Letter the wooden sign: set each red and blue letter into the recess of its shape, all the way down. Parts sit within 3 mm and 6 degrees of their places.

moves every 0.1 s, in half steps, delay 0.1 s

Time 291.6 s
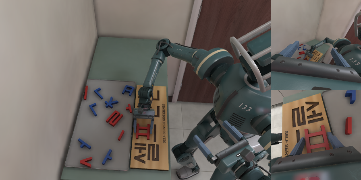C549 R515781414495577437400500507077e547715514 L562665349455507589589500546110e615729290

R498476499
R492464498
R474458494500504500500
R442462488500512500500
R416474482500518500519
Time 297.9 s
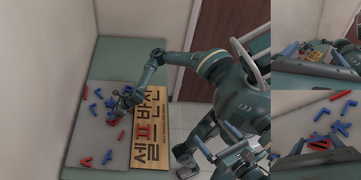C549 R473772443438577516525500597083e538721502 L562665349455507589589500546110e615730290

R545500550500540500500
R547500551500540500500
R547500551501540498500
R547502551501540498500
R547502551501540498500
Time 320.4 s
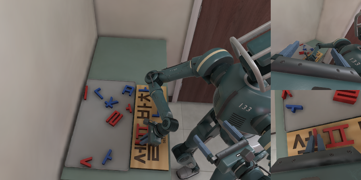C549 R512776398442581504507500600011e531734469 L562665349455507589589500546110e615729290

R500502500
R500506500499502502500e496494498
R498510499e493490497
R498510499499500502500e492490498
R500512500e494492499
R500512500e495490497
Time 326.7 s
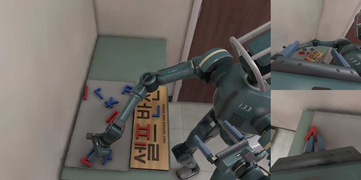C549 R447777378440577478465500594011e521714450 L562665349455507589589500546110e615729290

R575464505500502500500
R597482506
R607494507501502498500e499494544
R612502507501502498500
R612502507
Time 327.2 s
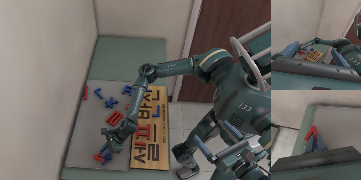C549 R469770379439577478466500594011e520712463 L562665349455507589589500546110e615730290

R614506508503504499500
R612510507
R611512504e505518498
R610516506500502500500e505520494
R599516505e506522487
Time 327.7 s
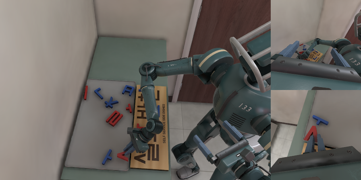C549 R501772381439576480469500595011e522716465 L562665349455507589589500546110e615730290

R582516504501502498500e507524486
R554512503e505516489
R528508502
R509506500
R503504499
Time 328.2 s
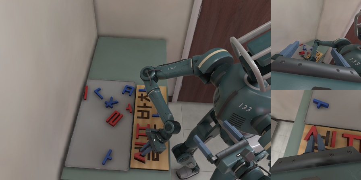C549 R513775382439577481470500595011e523720462 L562665349455507589589500546110e615729290

hold
hold
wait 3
R500504500
R500508500499502502500
R500510500
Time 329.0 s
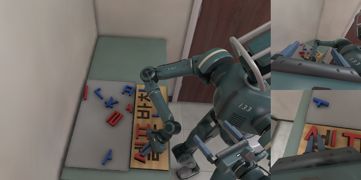C549 R513776382438576481470500595011e523721462 L562665349455507589589500546110e615729290

R500512500
R500512500
R500512500
R498512499
R500512500
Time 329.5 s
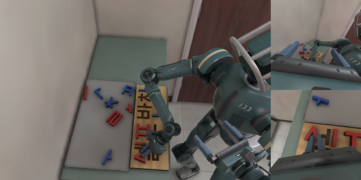C549 R513779382438576481470500595011e524722462 L562665349455507589589500546110e615729290

R500510500
R500508500
R500506500
hold
R500504500500502500500
hold
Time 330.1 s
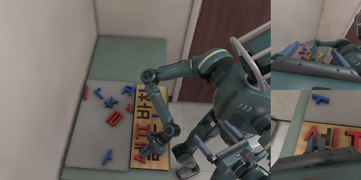C549 R513781382438576481470500596011e524723462 L562665349455507589589500546110e615729290

hold
R500500500
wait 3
R500500500500500500510
R500500500500500500507
hold
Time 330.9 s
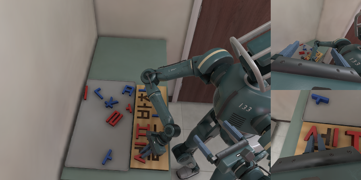C549 R513781382438576481471500596018e524723462 L562665349455507589589500546110e615729290

hold
R500498500
R500492500
R500482500
R496468500500502500500
R487460500500506500500
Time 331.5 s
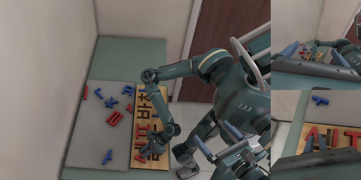C549 R513777382438576482472500596018e524722462 L562665349455507589589500546110e615729290

R467460500500514500500
R446468501500524500540
R431482500500530500540
R425494500500534500540
R425500500500534500540
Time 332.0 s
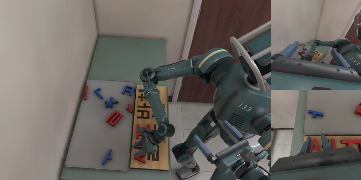C549 R499770382436576495493500600042e522719458 L562665349455507589589500546110e615729290

R425500500500534500540
R424504501500536500540e499492460
R427508501500536500536
R427514501500534500500
R429520500500532500500
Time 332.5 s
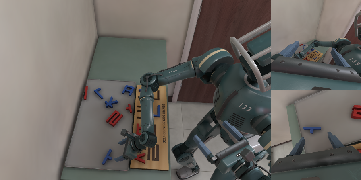C549 R479772382438577516525500597087e523718446 L562665349455507589589500546110e615729290

R435522498500530500500
R448522497500524500500
R467518500499514502500
R482512500499508502500e506498483
Re500494491
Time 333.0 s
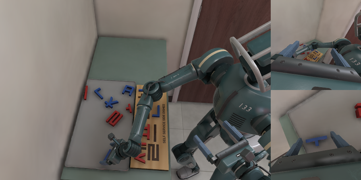C549 R468777382442577528543500590096e526719435 L562665349455507589589500546110e615729290

R498500499
hold
hold
hold
R500506500
R498512499500498500500
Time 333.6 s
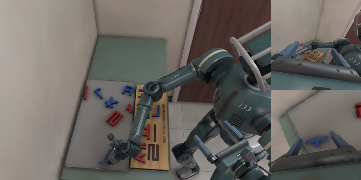C549 R467778382442577528543500590096e526719435 L562665349455507589589500546110e615729290

R498516499
R499518497500498500500
R499518497
R500514500
R500510500
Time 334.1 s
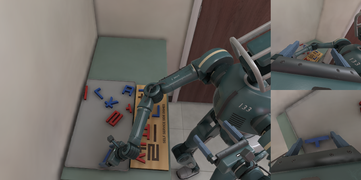C549 R467782382442576527542500591096e527720434 L562665349455507589589500546110e615730290

hold
hold
R500502500
R500502500500500500460
R500500500500500500460
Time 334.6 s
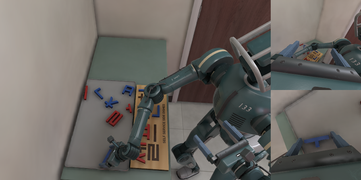C549 R467783382441576527542500591086e527721434 L562665349455507589589500546110e615730290

R500500500500500500460
R500500500500500500460
R500500500500500500490
R500500500500500500490
R500492500500500500490
R500478500
R502460501500498500500
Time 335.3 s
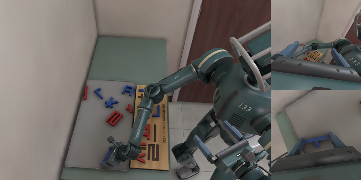C549 R467781382441576527542500591083e527720434 L562665349455507589589500546110e615730290

R503444504500496500500
R506438505500490500500
R513444510500480500500
R521462517500472500500
R526482519500466500500
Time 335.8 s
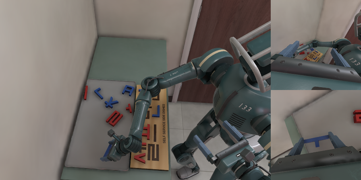C549 R469768383439576520531500595083e522714445 L562665349455507589589500546110e615730290

R527496517501464498500
R529500518501464498500
R529502518500464500500
R529502518500464500500
R529500518500464500500
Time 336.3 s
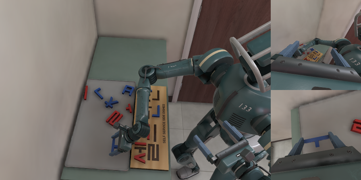C549 R477767388436577500499500600083e521713463 L562665349455507589589500546110e615730290

R529500518500464500500
R529502518500466500500
R526502515500470500500
R519500511500478500500
R510500507500488500500
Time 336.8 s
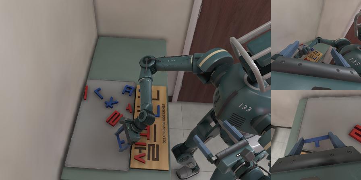C549 R484767392438576481469500595083e523711477 L562665349455507589589500546110e615730290

R505500503
R502500501501498498500
R500500500
hold
hold
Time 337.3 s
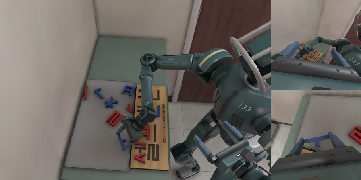C549 R485767393440577478466500594083e523711478 L562665349455507589589500546110e615730290

B499499500
B497494500
B494488500
B490481499
B487475499
B484470499
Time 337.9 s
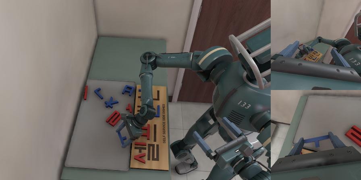C549 R485767399440577479466499594083e524711487 L562665355455507589589500545110e615730298

B483468500
B482466499
B481464499
B481464499
B482466499
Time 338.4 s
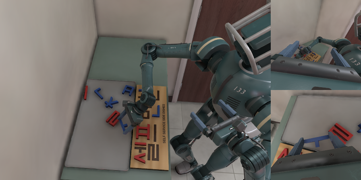C549 R486767420440577479466499594083e525711507 L564665375455507589589500545110e617730319

B483469499
B485473499
B488478500
B492483500
B495490500
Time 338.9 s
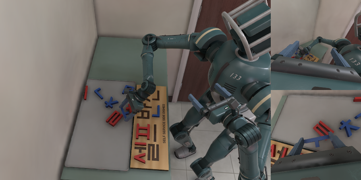C549 R488767437440577479466500594083e526711523 L565665393455507589589500545110e617730334

hold
hold
hold
hold
hold
